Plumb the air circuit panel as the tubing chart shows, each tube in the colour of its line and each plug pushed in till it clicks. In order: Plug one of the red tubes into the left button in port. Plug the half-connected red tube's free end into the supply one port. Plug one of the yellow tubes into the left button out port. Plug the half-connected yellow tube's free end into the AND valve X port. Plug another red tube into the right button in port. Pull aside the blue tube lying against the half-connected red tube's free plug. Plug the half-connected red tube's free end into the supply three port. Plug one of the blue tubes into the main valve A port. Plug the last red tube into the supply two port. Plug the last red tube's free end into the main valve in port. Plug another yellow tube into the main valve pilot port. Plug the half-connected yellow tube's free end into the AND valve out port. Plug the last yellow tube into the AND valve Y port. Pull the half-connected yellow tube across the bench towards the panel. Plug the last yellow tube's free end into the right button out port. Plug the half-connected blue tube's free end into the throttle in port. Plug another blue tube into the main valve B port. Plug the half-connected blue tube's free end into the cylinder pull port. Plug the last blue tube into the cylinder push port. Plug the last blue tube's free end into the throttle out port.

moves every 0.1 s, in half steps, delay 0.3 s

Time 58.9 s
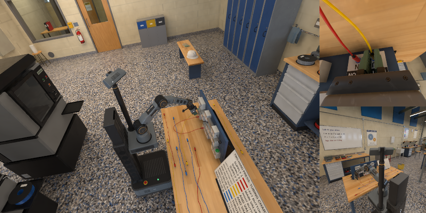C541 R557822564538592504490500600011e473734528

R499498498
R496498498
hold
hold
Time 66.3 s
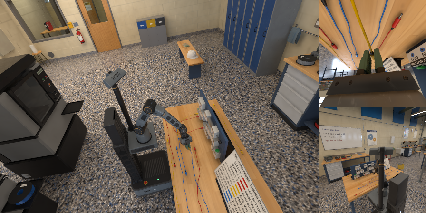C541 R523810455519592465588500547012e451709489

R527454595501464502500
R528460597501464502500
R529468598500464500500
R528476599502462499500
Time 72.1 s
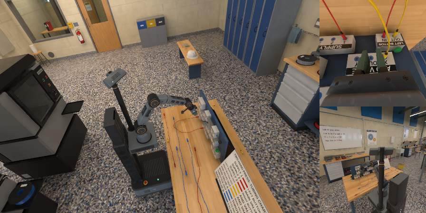C541 R551796535538592513469499595020e458713509

R473526420500462500500
R476526420500462500500
R479528422498464501500
R484526422498464501500
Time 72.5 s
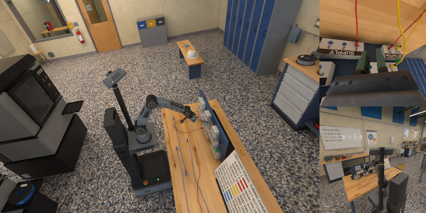C541 R544801518533592523445499583020e455711501

R487526422499462498500
R491526422499462498500
R493528421500464500500
R497526423500464500500
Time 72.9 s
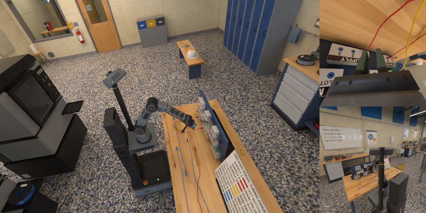C541 R539808498524592531422499562020e458713491

R498526422498464501500
R501526422498462501500
R499526423500464500500
R499524431500468500500
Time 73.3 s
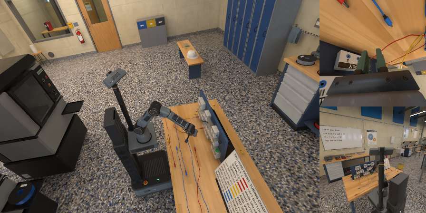C541 R537813481515592537408500538020e464719482

R501520440500472500500
R501516454499478498500
R499510469497486499500
R500504486
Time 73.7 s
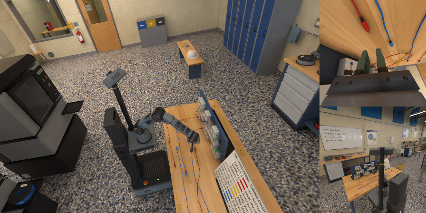C541 R537818467506592540401499516020e469726475

R501502497500498500500
hold
hold
hold
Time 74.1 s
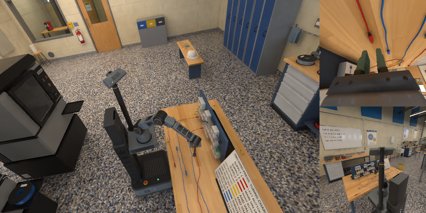C541 R537821460501592540400500504020e471730471

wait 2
R502528496500496500500
R503554491500490500500
R502562492
R501550497500496500500
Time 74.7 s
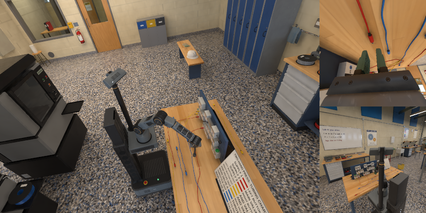C541 R537823460501592540400500503020e472731471

R500534500
R500522500
R499510498
hold
